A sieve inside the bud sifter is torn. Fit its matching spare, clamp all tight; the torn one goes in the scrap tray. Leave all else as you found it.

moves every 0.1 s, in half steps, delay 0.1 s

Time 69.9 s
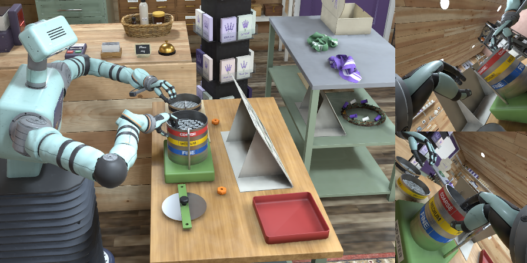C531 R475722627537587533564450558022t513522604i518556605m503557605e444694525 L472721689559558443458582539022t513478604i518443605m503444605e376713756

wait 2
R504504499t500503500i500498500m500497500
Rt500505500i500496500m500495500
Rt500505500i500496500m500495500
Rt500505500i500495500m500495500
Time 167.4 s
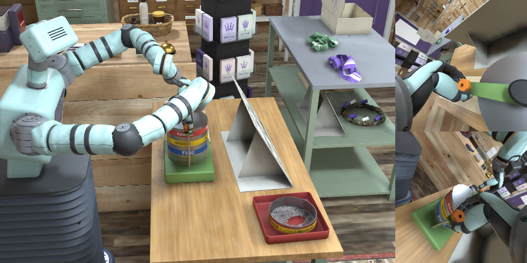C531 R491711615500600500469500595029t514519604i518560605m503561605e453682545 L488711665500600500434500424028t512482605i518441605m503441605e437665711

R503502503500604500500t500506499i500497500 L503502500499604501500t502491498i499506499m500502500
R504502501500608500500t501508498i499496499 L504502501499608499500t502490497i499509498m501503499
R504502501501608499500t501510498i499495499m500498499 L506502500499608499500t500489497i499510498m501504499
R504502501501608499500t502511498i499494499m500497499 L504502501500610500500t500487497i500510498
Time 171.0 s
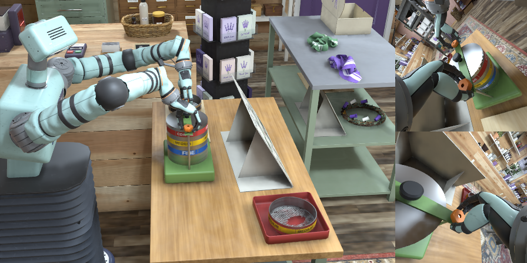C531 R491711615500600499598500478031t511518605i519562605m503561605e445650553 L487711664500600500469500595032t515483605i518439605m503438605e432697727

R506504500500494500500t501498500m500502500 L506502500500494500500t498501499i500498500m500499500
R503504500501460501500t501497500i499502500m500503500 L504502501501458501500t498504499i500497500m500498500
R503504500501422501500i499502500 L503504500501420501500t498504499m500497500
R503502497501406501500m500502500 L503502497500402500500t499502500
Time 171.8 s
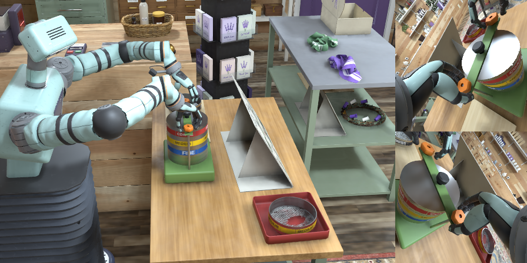C531 R490711615499600499580501560039t512514605i518565605m503566605e445664535 L487711665500600501406500534040t513487604i518435605m503434605e429688732

R506502500501410501500 L504502501500406500500
R504502501503444500500 L506502500500442500500
R504502501503480500500 L504500501500480500500
L501502501500496500500
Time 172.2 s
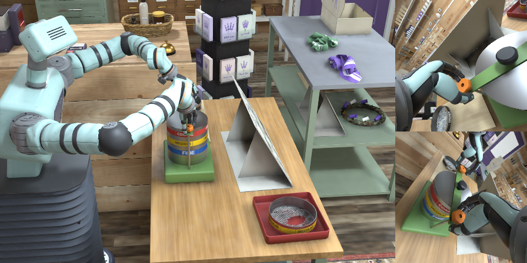C531 R491712615500600500531500595039t512514605i518565605m503566605e447675534 L488711665500600500404500472040t513487604i518435605m503434605e433678725

Rt501503500i500497500m500497500 Lt500497500i500502500m500502500
Rt501505500i500495500m500495500 Lt500495500i500505500m500504500
Rt500505500i500495500m500495500 Lm500504500
Rt500505500i500495500m500495500 Lt499496500i500505500m500504500
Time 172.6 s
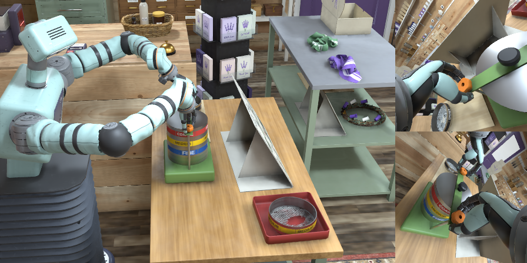C531 R490711615500600500530500595034t513516605i518563605m503563605e448675534 L487711665500600500404500471036t513485604i518437605m503436605e433677724

Rt500501500i500499500m501500500 Lt499497500i500504500m500504500
Rt500506499i500495499m500498500 Lt500501500i500501500m500502500
Rt501513497i500491498m500496499 L504502501t501495499i500503499
Rt501517495i499489497m500494498 Lt501488497i499508498m500502499
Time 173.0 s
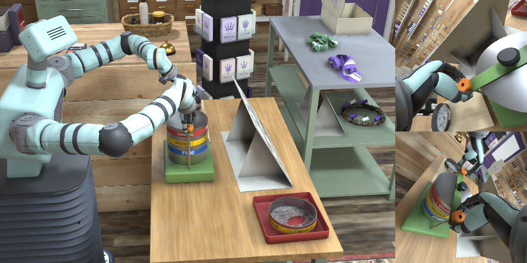C531 R491711615500600500530500595028t513519605i518559605m504560605e448675534 L487711665500600500404500471030t513483604i518440605m503441605e433677724

R504502501500506500500 L503502500500506500500t501483496i499510497m500503499
R504502501500538500500t501517495i499488497m500494498 L503504500500540500500
R504502501499572501500 L506504500500576503500t501484496i500512497m500504499
R504502501500584500500 L504502501499590501500
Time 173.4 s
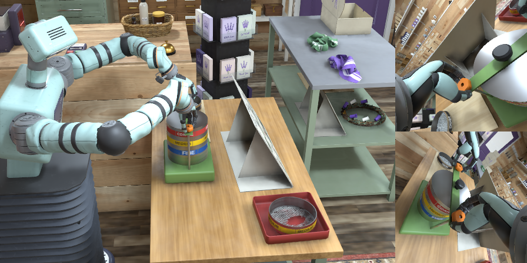C531 R490712615499600500549500587025t512521604i518558605m503559605e447673533 L487711665500600500400500492026t513480604i517441605m503442604e432680727

R504502499499588499500 L504502501499594499500
R504502499500590500500e486426529 L506504500500594500500e479540527
R506502497500582500500 L504502499500588500500
R506502497500552500500t506517496m500493498 L504502499499556499500
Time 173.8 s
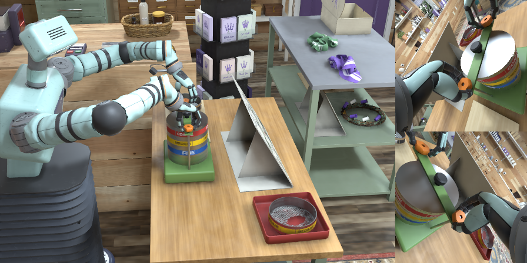C531 R490712616500600500592500539025t509521604i518558605m503560605e445660537 L487711665500600500419500558026t516480604i518440605m503443604e428690733

Lt497485496
hold
R504502496 Lt495485496i500514496
Rt508516496
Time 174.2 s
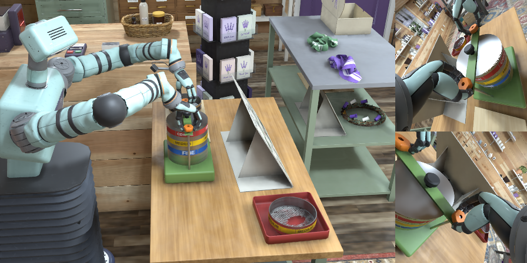C531 R491712616500600500597500525025t509521604i519558605m503559605e445657541 L488711665501600500429501570025t517479604i517440605m503443604e428693733

hold
Rt508515496i498490497 L501502496t494485496i500514497m501503499
L501502496501502501500
Rt507516496m501495499
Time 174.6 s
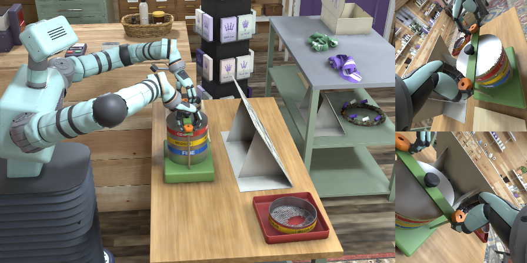C531 R491712616500600500597500525025t511520604i518558605m503559605e445657541 L487711665500600500429500570026t515479604i517440605m503443604e428693733

hold
Rt507517495i499489497m500494498
R503502497
Rt508526491i498483495m500491497 Lt497476492i500519494m501506498
Rt508533486i498478492m501488496 Lt498469487i499524491m501509497
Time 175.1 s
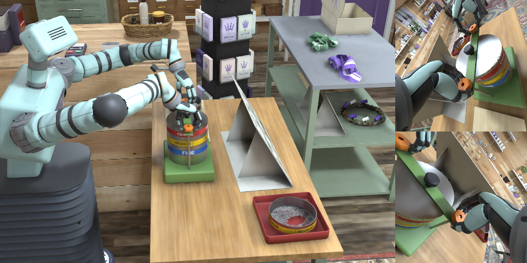C531 R491712616500600500597500525025t511521604i519558605m503559605e444657541 L487711665500600500429500570026t514480604i517441605m503443604e428693732

R503502497500514500500t508534485i498477491 L503502497500514500500t499468487
R503502497500534500500 L503502497500534500500t499467486i500526490m500511497
R504502499499548501500m500488495 L504502499500548500500
R503502497499554501500t509533485 L503502497500554500500
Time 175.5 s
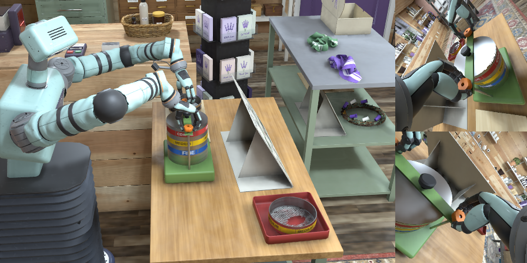C531 R491712616500600500600500509024t511522604i519558605m503559605e445655544 L487711665500600500442500581024t513479604i522443605m503443605e429694732

R503502497500542500500 L506504497500542500500i493520492m501511496
R504502496500520500500 L506502497500520500500t499470487i491515494
Lt498472489m502511496
Lt498473490
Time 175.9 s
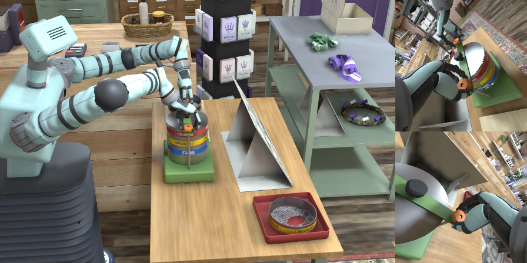C531 R491712616501600500599499485024t510522604i519558605m503559605e445651551 L487711665500600499463501593022t514478604i523445605m502442605e431696729

hold
R506504497500500500500t511533485 L506504497
hold
hold
hold
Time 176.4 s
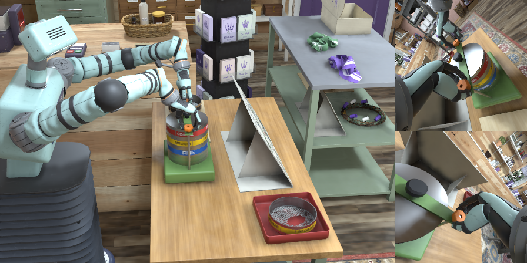C531 R491712616501600500599499486024t510522604i519558605m503559605e445651552 L486711664501600500463501593023t512479604i521445605m502441606e431696729

Rt511530487i498479492m501489496 Lt500475491i497515495m501511496
Rt505514496i499490497m501495498 Lt500488497i498506498m501505498
Rt500499500i500501500m500501500 Lt500501500i500499500m500499500
Lt500501500
Rt500499500i499502500m499502500 Lt500501500i500499500m500499500
Rt500499500i499502500m500502500 Lt499501500i500499500m500498500
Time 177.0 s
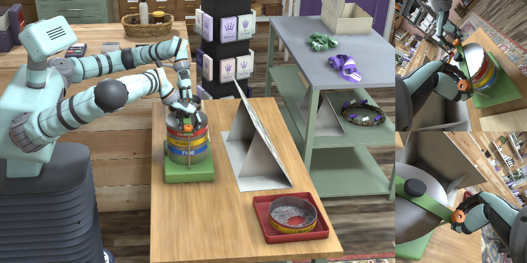C531 R491712616501600500599499486028t510519604i519560605m503560605e445651552 L487711664500600500463501593028t513482605i521443605m503440606e431696729

Rt500498500i500503500m500504500 Lt499503500i500497500m500496500
Rt502493500i500506500m500506500 Lt499507500i499491500m500493500
Rt503493500i499504500m501504500 Li498492500m501496500
Rt502496500 Lt500503500i498495500
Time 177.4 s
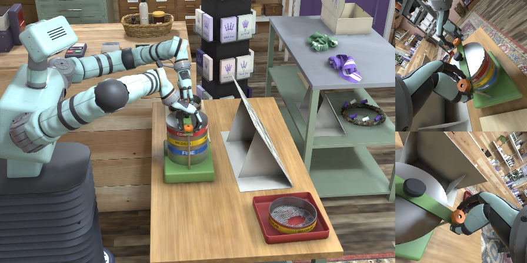C531 R491712616501600499599499485038t511514604i519564605m502565605e445651552 L487711664500600500463500593038t512486605i520437605m503435606e431696729

Rt501500500 Lt501500500i498499500
R501494499501502501500 L506494500
R501480499t501500500i500502500m500501500 L507480501i499499500
R500468494503500497500t500495500i500505500m500505500 L504468504499500496500t500504500i500495500m500495500
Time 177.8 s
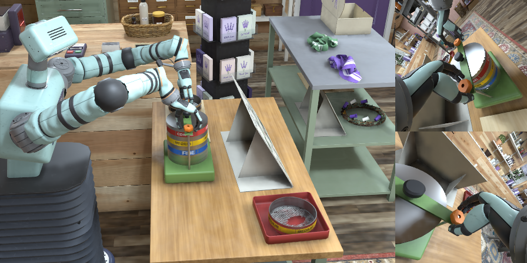C531 R491710615500600500599500485040t512513604i518565605m503566605e444650552 L487710665500600500463500593041t513488605i518434605m504434606e431696729

R500462489508500491500i500505500 L500462508494500489500i500495500
R500464483514500483500 L496464513490500482500
R497474477518500478500t500499500 L495472520484500476500
R497480475521500476500 L493480524483500472500
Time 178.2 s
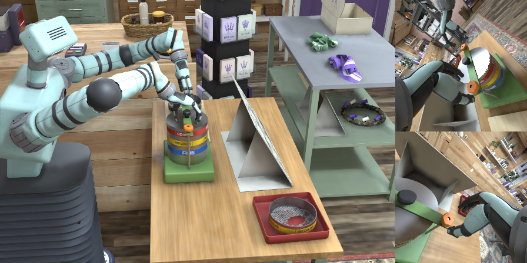C531 R490702613510599508598491484049t512508604i518570605m503571605e441647546 L486702667511599494463510592049t512491605i518430605m504429606e429693732

R497482475522500474500 L493484524481500471500
R495484473522500474500 L493484524481500471500
R495486473522500474500 L493484524481500471500
R498484473524500473500 L493484524481502471500
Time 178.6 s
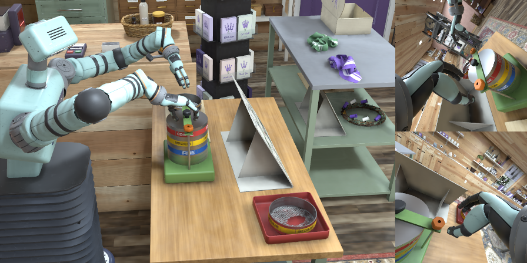C531 R489697608530592524595474481050t512508604i518570605m503571605e436649533 L485697672534592480468531589050t512491605i518429605m504429606e420700740

R498484473524500473500 L495484526481500471500
R497486475522500474500 L496484524483500472500
R498488476521500476500 L495486523484500473500
R500490480517500480500 L496490518487500479500
